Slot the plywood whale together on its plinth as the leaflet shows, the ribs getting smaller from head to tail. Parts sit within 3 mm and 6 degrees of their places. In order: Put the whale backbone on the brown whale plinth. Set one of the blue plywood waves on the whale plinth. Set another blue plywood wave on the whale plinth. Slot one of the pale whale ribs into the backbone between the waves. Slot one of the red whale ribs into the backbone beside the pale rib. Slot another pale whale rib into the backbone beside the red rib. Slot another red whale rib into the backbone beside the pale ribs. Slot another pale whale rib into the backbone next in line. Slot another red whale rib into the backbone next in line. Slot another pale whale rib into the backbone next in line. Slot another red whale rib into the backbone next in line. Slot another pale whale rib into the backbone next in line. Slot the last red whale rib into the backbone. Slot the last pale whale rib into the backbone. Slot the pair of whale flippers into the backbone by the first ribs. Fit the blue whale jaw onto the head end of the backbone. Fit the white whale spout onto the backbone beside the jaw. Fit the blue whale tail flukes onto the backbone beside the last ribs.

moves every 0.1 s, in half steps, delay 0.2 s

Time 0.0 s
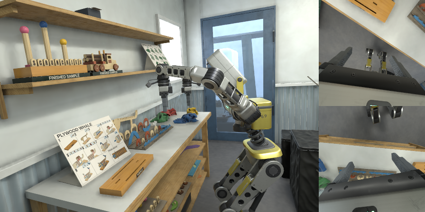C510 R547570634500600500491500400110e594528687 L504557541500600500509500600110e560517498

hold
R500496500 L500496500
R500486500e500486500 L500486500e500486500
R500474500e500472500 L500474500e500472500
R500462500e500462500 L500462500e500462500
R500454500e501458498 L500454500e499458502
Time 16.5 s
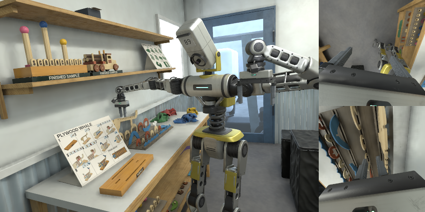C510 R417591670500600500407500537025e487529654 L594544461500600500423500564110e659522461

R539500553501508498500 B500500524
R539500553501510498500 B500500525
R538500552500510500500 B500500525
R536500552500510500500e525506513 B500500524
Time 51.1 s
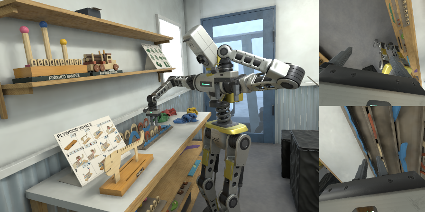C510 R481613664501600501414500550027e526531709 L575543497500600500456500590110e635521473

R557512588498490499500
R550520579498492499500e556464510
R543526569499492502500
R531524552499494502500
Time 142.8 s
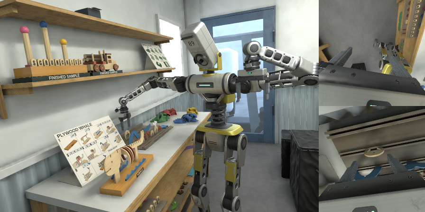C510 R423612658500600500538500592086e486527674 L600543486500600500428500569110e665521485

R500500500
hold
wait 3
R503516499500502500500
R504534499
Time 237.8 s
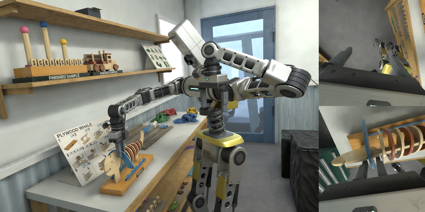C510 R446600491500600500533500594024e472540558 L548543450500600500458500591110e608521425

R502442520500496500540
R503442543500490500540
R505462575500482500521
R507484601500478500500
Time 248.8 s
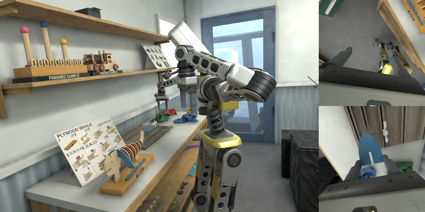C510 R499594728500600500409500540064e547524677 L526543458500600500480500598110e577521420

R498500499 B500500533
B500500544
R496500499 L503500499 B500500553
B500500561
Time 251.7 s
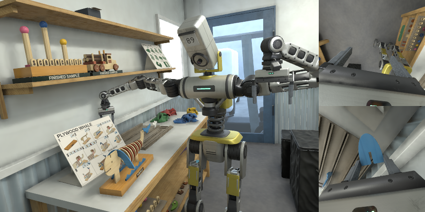C510 R399594627499600500407500462064e469521626 L605543454500600500416500554110e669521465

R600484476498508499500e586458534
R595484455499510497500e577462523
R586482438499512497500e561462512
R577482426500512500500e549462504
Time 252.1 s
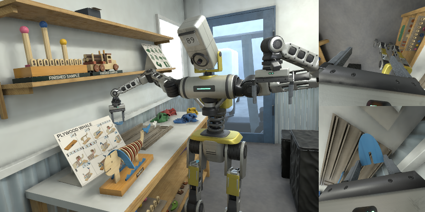C510 R419591628499600500406499466064e486511635 L606543454500600500416500554110e669521465

R560484414500514500500e527468496
R542484404499516497500e501476490
R522486396499516497500e475486486
R508488393498516499500
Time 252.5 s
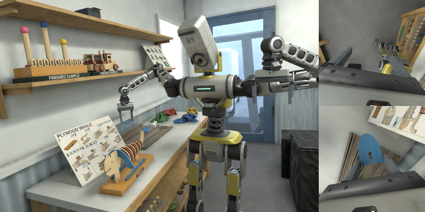C510 R435588613499600501403499475064e497503636 L606543454500600500416500554110e669521465

R500490392500516500500
R498490392500516500500
R496490391498516499500
R495490393498516499500
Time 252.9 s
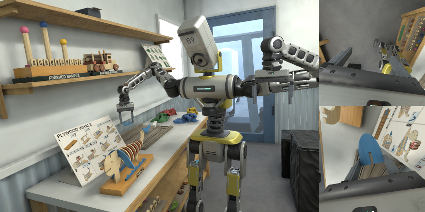C510 R438585590500600501401500487064e489501632 L606543454500600500416500554110e669521465

R493492393500514500500e423540466
R493494393500514500500
R491494392499514502500
R493496393499514502500
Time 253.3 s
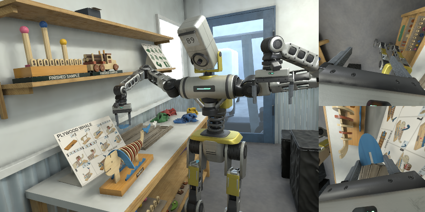C510 R437583566500600501400500498064e473506625 L606543454500600500416500554110e669521465

R491496394498514499500
R491498394498512499500
R489500391500512500500
R489500391500512500500e455610380
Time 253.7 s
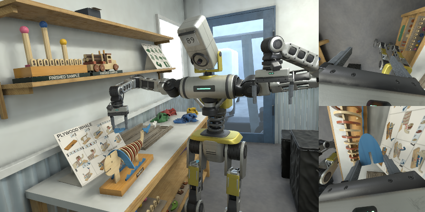C510 R435581543500600500400500509064e456523612 L606543454500600500416500554110e669521465

R491498392500512500500e470572381
R493498393499512502500e478532388
R492500390499510502500e484506394
R489502391499510502500e490492396
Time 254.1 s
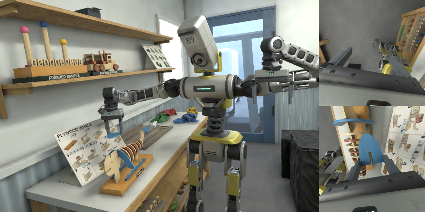C510 R433581520501600501402501518064e446545588 L605543454500600500416500554110e669521465

R489504393499510502500e498486398
R487506393497508501500e507488397
R485506392497508501500e516490394
R487510393498508499500
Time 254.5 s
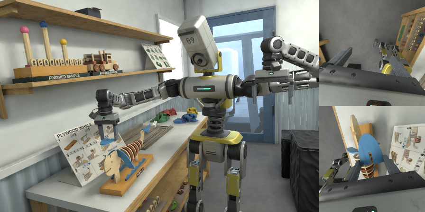C510 R431581497500600501404500526064e444545564 L606543454500600500416500554110e669521465

R487514393498506499500
R485522398497506501500
R489552425
R492582455497502501500
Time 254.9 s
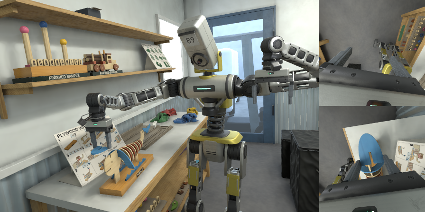C510 R428583473501600501405501532064e449542540 L606543454500600500416500554110e669521465

R494594481
R497586497
R499566502
R499546504
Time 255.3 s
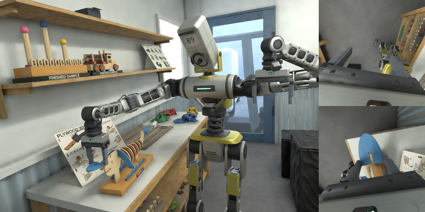C510 R427597462500600500406500534064e457544527 L606543454500600500416500554110e669521465

R499524502
hold
hold
hold
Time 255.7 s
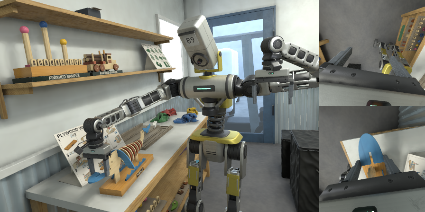C510 R427608462500600500406500534064e458549527 L606543454500600500416500554110e669521465

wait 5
R511500504502498501500
R522502509502496501500
R525502525
R522500541
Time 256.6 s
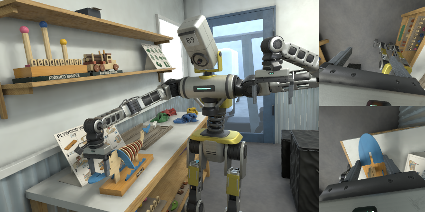C510 R428608462500600500406500533064e458549528 L606543454500600500416500554110e669521465

R519500546
R516500541
R513500532
R510500527
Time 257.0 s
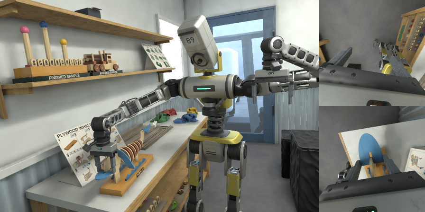C510 R432608470499600500405499532064e452553539 L605543454500600500416500554110e669521465

R509500524
R508500521
R508498521
R507500523
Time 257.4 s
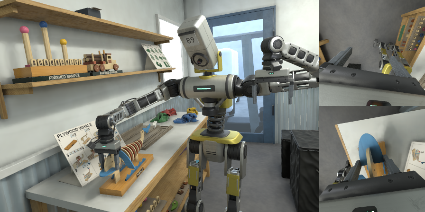C510 R435608476500600501405500532064e450554547 L606543454500600500416500554110e669521465

R507500523
R508500521
R504500512501498498500
hold
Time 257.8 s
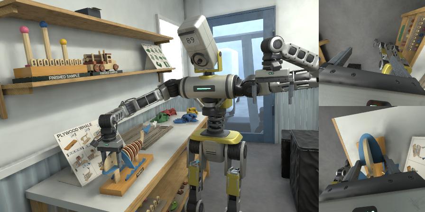C510 R436608481500600500405499532064e448554552 L606543454500600500416500554110e669521465

hold
R502500501
hold
hold
hold
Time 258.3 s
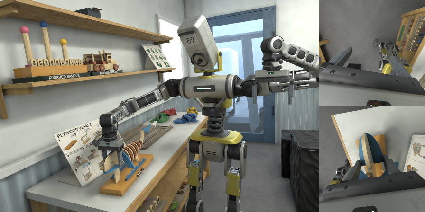C510 R437608482500600501405500532064e448554554 L606543454500600500416500554110e669521465

R499500502500500500510
R499498502500500500509
R500498500
hold
R501492498
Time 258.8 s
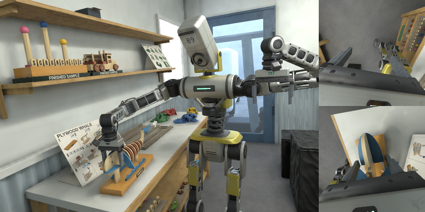C510 R437608483500600501405500532073e448554554 L606543454500600500416500554110e669521465

R500476500
R501452503500500500460
R500430506500500500460
R502416520502500501483
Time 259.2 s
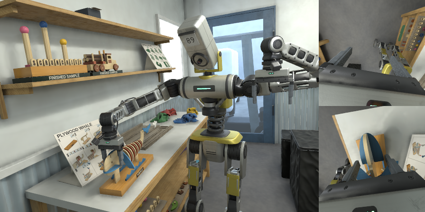C510 R437606483500600501405500532073e447553554 L606543454500600500416500554110e669521465

R506408538502498501500
R510424560503496499500e484462549
R513458582503496499500e486470575
R515498595505496497500
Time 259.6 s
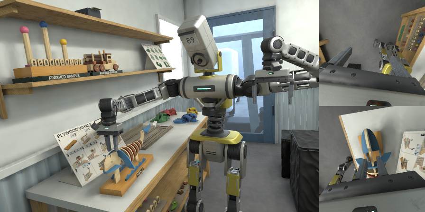C510 R438588487500600501405500531026e445547557 L606543454500600500416500554110e669521465

R513528601505496497500
R511538602505494497500
R509530606505494497500
R508522610505494497500
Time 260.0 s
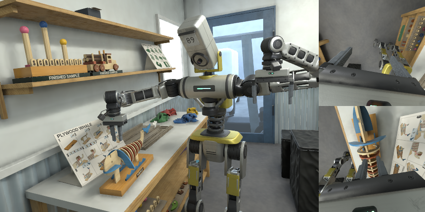C510 R440585506500600503404499528026e443543575 L606543454500600500416500554110e669521465

R507518612504494499500
R506516611504494499500
R502514610505494497500
R500514609505494497500
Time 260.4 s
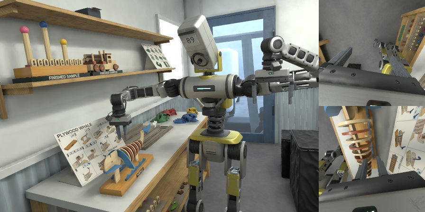C510 R442591530501600507403499523026e448536598 L606543454500600500416500554110e669521465

R497516611505494497500
R495516612504494499500
R493516611504494499500
R491516611504494499500e562452543
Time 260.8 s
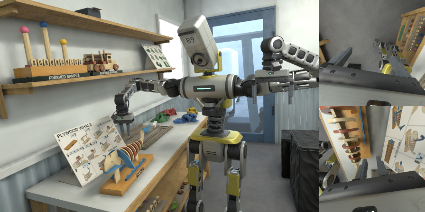C510 R442594554502599510402500519026e459523616 L606543454500600500416500554110e669521465

R487516609504494499500e558462536
R487516603504496499500
R488516595504496499500
R490512577504496499500
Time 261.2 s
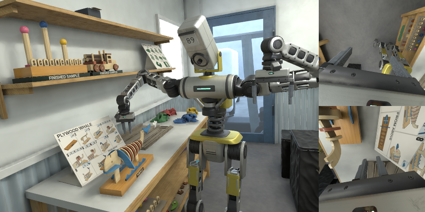C510 R440598578502599513401500514026e473512627 L606543454500600500416500554110e669521465

R490508556
R494506532502498501500
R498502514
hold
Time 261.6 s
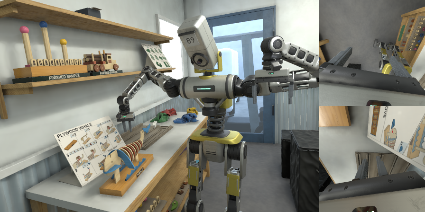C510 R438601595502599515401500512026e479507630 L606543454500600500416500554110e669521465

hold
hold
B500500496
B501500485
B502500470
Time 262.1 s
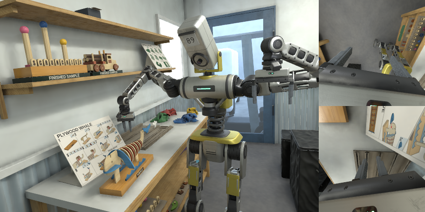C510 R438601597501599516401500511026e480506630 L606543454500600500416500554110e669521465

L498500499 B503500455
R501502503 B504500444
L498500499 B505500435
B505500431
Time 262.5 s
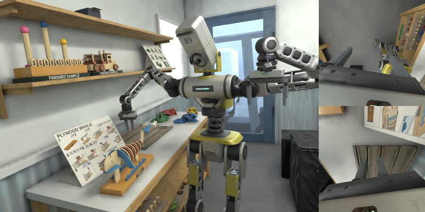C510 R441601607503599516402500519026e486506636 L597543451500600500421500561110e661521456

B505499430
B505499434
B504500441
B503500451
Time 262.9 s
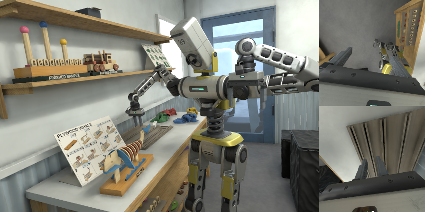C510 R455601630506599515408500539026e504506650 L575543445500600500435500576110e639521438

B502500464
B501500480
R498500499 L502500501
R499498497
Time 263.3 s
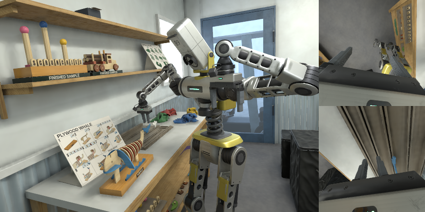C510 R467601646508599514415500552026e519506658 L558543445500600500447500585110e620521428

hold
hold
hold
R501502515
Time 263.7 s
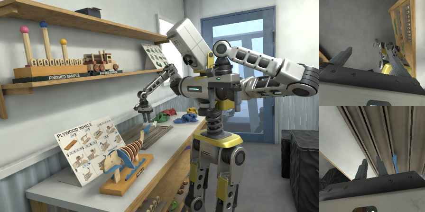C510 R468601647508599514415499553026e520506658 L557543445500600500448500585110e619521427

R503504535500498500500
R507508561503496499500
R509512581503494499500
R510514598503494497500
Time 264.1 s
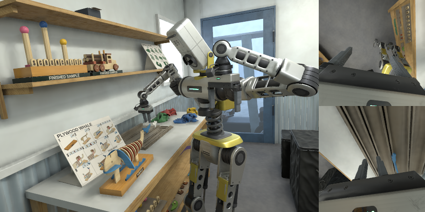C510 R468601650508599514415500553026e521506658 L557543445500600500448500585110e619521427

R511516607505494497500e507512504
R512518611504494499500e504520508
R512518611504494499500e498522508
R512520611505494497500e491526508
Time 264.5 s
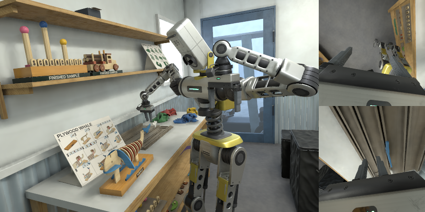C510 R470604670510598517413500549026e523507658 L557543445500600500448500585110e619522427

R511520609505492497500e485532508
R510520611505492497500e480540508
R511520609504494499500
R509520600503494499500
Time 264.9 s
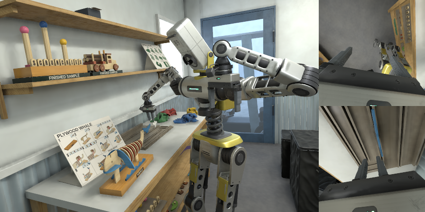C510 R473609695510598520411500545026e521513660 L557543445500600500448500585110e619521427

R509518589503494499500
R505514567504496499500
R505510544504496499500
R501504521
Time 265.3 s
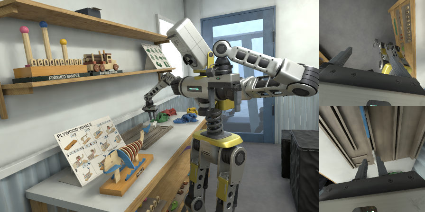C510 R475613716510597522409500541026e515524661 L557543445500600500448500585110e619521427

hold
hold
hold
hold
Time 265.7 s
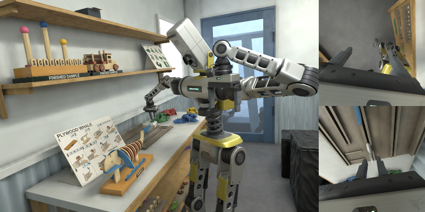C510 R476614722510597524408500539026e512528661 L557543445500600500448500585110e619521427

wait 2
R505506504500502500500
R509512505
R508528502497502501500
R504540501
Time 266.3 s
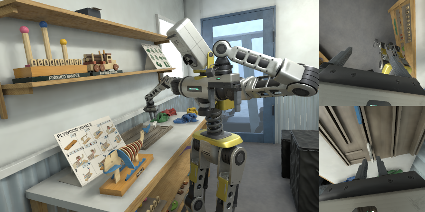C510 R476615723510597524408500540026e512528661 L557543445500600500448500585110e619521427

R500542500500500500500
R498536499
R500520500
hold
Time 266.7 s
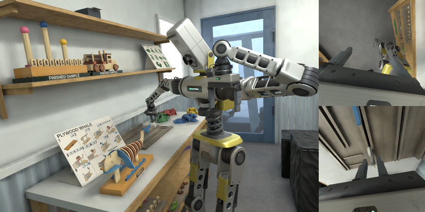C510 R477623723510597523409500541026e510533661 L557543445500600500448500585110e619521427

hold
R500500500500500500474
hold
hold
hold
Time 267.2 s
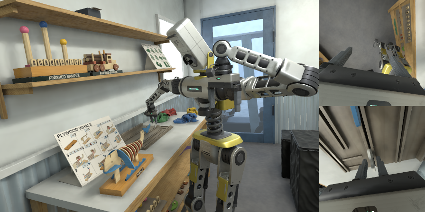C510 R477624723510597523409500540024e509535660 L557543445500600500448500585110e619521427

hold
hold
R500486500
R501468498
R499450483500496500500
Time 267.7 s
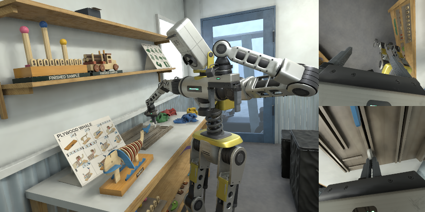C510 R477624723510597523409500540005e509535660 L557543445500600500448500585110e619521427

R493438464500492500500e542436506
R484432440500488500500
R477434423500486500500
R476442412500484500500
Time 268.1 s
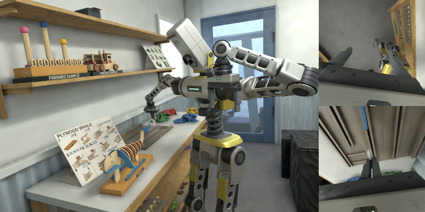C510 R476613718509597524407500537005e515525661 L557544445500600500448500585110e619521427

R476452406498482499500
R474466399498480499500
R475478397497480501500e516468490
R476484395497480501500e511478493
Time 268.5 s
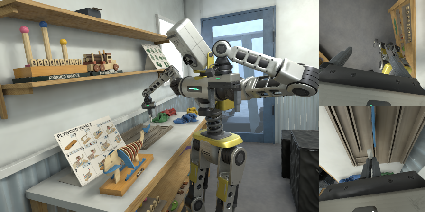C510 R471601698506597525403500524005e522510659 L557543445500600500448500585110e619521427

R476488395498480499500e502480492
R476488395500480500500e494486494
R476488393500480500500e491490495
R478488394498480499500e484496497
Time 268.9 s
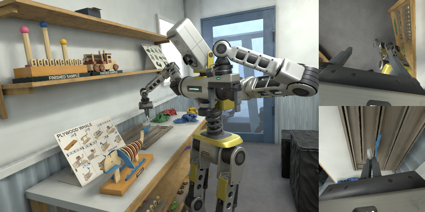C510 R466597676502597526400500509005e524504657 L557544445500600500448500585110e619521427

R478488394498478499500e477502499
R477488396500478500500e472508501
R477488396500480500500
R477488396498480499500
